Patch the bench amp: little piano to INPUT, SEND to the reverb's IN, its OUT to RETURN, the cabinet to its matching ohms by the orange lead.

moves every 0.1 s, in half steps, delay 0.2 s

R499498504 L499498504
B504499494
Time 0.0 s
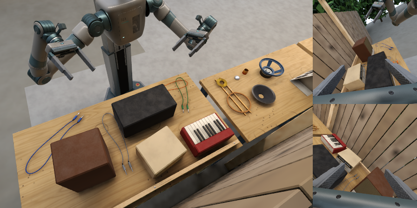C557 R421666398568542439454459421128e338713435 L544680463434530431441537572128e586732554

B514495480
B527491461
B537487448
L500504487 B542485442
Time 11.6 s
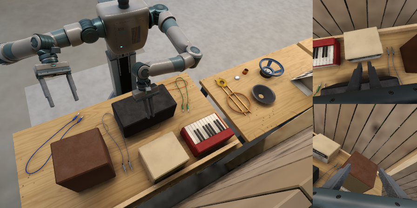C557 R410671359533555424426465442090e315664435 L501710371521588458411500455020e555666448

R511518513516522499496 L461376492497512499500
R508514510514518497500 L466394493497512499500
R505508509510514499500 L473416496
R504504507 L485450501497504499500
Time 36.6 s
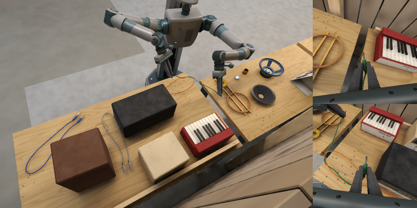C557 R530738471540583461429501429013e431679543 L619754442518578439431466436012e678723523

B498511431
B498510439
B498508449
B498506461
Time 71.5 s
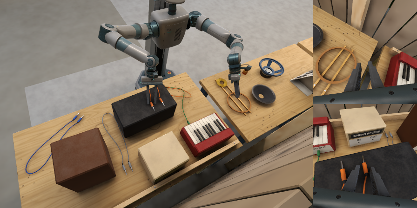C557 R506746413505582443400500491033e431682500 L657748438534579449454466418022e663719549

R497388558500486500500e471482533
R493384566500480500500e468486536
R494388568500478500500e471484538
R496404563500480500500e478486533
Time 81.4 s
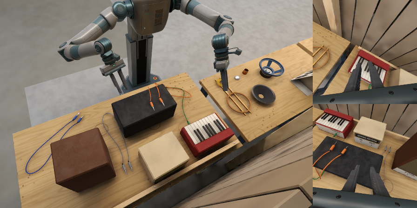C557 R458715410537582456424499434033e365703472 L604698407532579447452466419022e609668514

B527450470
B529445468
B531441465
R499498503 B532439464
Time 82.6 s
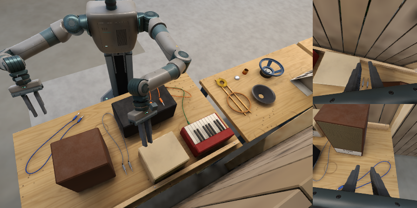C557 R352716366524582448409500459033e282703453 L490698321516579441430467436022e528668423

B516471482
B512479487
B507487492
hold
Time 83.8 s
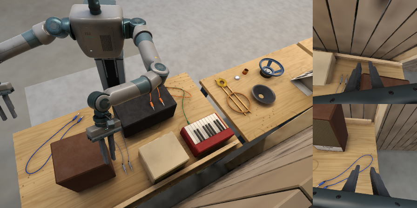C557 R325716361520582447406500465033e264703453 L460698306512579440426467442022e508668408

hold
hold
hold
R507468502 L508502510
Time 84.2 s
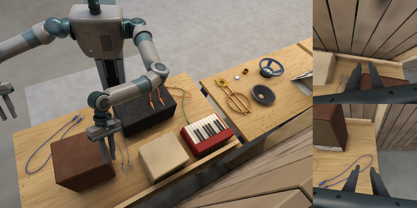C557 R325716361520582446406500465033e264703453 L461698307512579440426466442022e508668408

R517440500 L517504519502502499500
R551426493500502500500 L529510528504502499500
R586434485500504500500 L533512535506504500500
R616458479500506500500e572486389 L539518539506504500500
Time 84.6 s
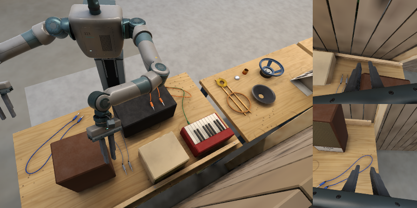C557 R327710361520582446406500465033e267702447 L462698308512579440426467442022e511669409

R631478474500508500500e572474395 L542518543506506500500
R633492475498508501500e571470406 L544520548508506497500
R636496477498506501500e576470408 L543518551508506497500
R634496477498506501500e578460414 L543520551508506497500
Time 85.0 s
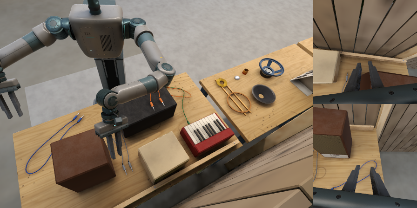C557 R349704356517582446405500470033e279698428 L469702316511581443424470443022e521671412

R635496475500506500500e590462412 L545520550508506497500
R635496475499508498500e594456417 L547522551508506499500
R637498474499506498500e604468420 L549522551508506499500
R635496475497506499500e602462429 L549520549508504497500
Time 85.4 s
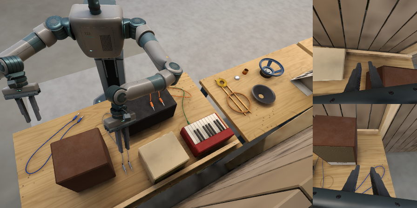C557 R369703352515582445404499473033e294691413 L475705323510583446421473444022e530673417

R635496475499506498500e611460434 L545518550508504497500
R633496475497506499500e617464441 L543518551509506497500
R634498477500506500500 L545520550509506497503
R634500477498506501500 L545524550509506497500
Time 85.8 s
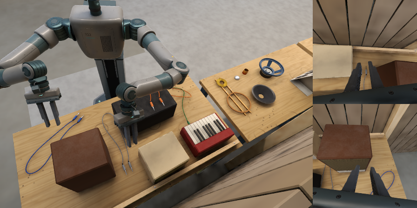C557 R393703347513582444403500478033e313684401 L484709331510585449419476446022e539675422

R633498475499508498500 L544522548508506497500
R633498473497508499500 L544520548508506497500
R631498474497508499500 L543518551508506497500
R631496476497506499500 L541520551507506496500
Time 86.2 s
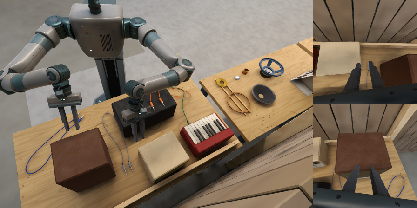C557 R417703342510582444402500482033e337681394 L492713340509588453417481448025e547677428

R631496476499506498500 L541518551507506496500
R631498474499506498500 L542520549507506496500
R629506475497506499500 L542520549508506497500
R621526475497506499500 L542520549507506496500
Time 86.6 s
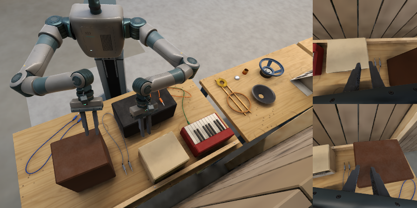C557 R441703338508582444401500486033e361678391 L499717348510589456415485450025e554678435

R607554478497506499500 L540520550507506496500
R575588485 L540520550509506495500
R545612491 L540520550509506495500
R516630497 L540518550507506496500
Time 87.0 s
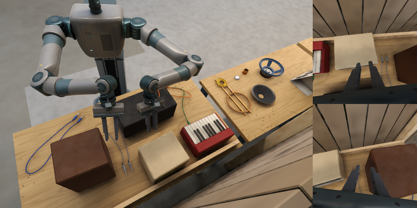C557 R462709333505582443400500490033e381679394 L507721357510591459412488453025e561680442

R502634499 L540518550507506496503
R496636501 L543518551507506496500
R499636503500500500500 L543520551507506496500
R499636503 L542520549507506496500
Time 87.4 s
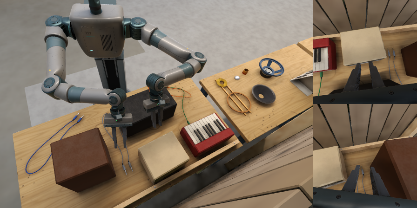C557 R466732332505582443400500491033e381693395 L515725365511592463411493456028e566681450

R499634503 L539518546507506496500
R496632501 L533516540507506496500
R496628501 L527514535505506496500
R496608501 L521510529503504497500
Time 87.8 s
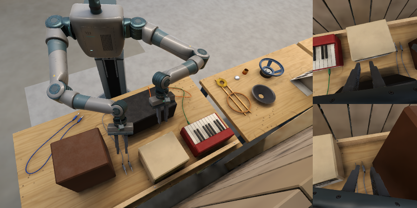C557 R466756332505582443400500491033e382706398 L523729373512593466409497459028e571682458

R497584503 L517506524503502497500
R499546503 L509502514
L503500508
hold
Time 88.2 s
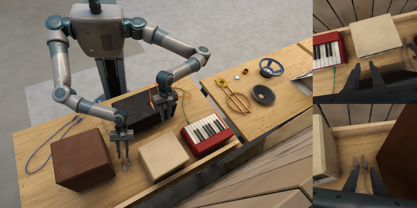C557 R466776332505582443400500491033e383714401 L527731378513594468408500461028e573682462

R497498503
R497498503
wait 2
R496498501 L496496501
R494498502 L494496502
hold
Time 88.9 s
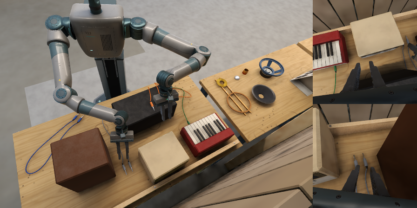C557 R466776332505582443400500491033e383715401 L527731378513594468408500461028e573682462

hold
hold
hold
R499508484
R498522465
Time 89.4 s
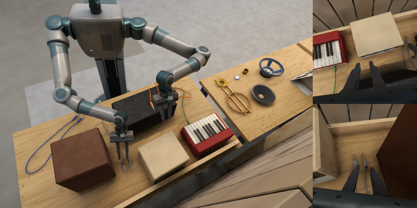C557 R466776332505582443400500491033e382715401 L527731378513594468408500461028e573682462

R500536451
R500542449
R501544460
R499540473
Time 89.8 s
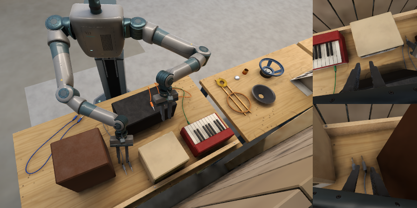C557 R466782325505582443400500491033e388715403 L527731378513594468408500461028e573682462

R498530488
R497516497
R498506501
hold
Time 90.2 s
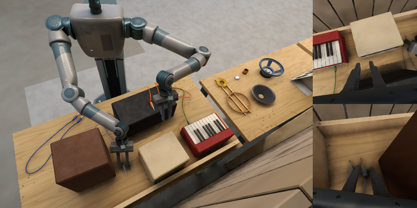C557 R466788321505582443400500491033e392717405 L527731378513594468408500461028e573682462

hold
R497498503500500500466
hold
hold
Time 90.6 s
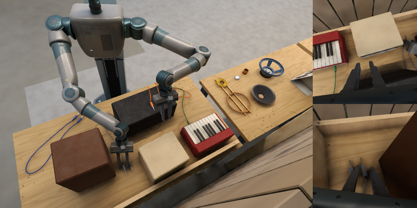C557 R466789321505582443400500491029e392717405 L527731378513594468408500461028e573682462

hold
R498494505
R498474511
R495448523
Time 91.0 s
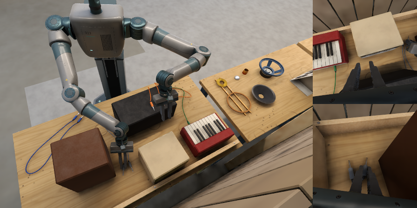C557 R466789321505582443400500491013e392717405 L527731378513594468408500461028e573682462

R493420541499498498500
R487408561 L494498500
R485404579500496500500 L476510485
R480406589500496500500 L455526467503498501500
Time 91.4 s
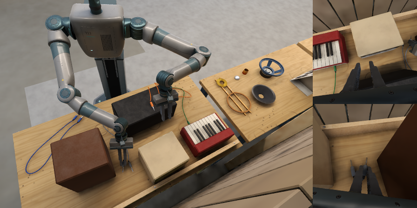C557 R466778327506581442401500490013e384714401 L527731378513594468408500461028e573682462

R472414596501494502500 L430538444505498502500
R460424600 L414540428508496504500
R447440605503494501500 L402538419510496503500
R435454607502494499500 L399534416507496502500
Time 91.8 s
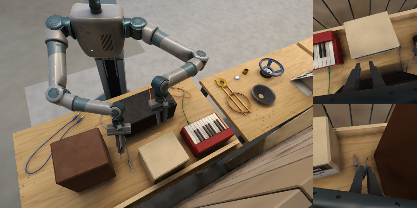C557 R461763343508581442401500487013e372711398 L517737369512595471408500460028e566686450

R423470607502494499500 L397528415507496502500
R416482605501494502500e420506500 L395520416505496502500
R413492604501494502500e416484497 L397512415506496504500e389502405
R411502603501494502500e417482499 L397510415506496504500e385496413
